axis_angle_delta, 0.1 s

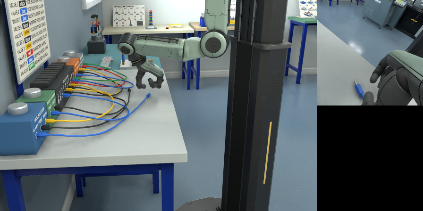R 252 -267 896, 8 -25 -96, -100 -5 -7, 13, tips 23 34 128, 24 78 131, 8 53 89, -14 49 80. Base. Camera 667 1139 1357, -29 -89 -35, -95 32 -1

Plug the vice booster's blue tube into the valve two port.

position: 0.0 -0.1 -0.2; rotation: 0.03 -0.01 -1.00 1.5; gripper: 1.2; thumb: 0.0 0.0 0.0; index: 0.0 0.0 0.0; middle: 0.0 0.0 0.0; ring: 0.0 0.0 -0.1
base: 0.0 0.0 0.0
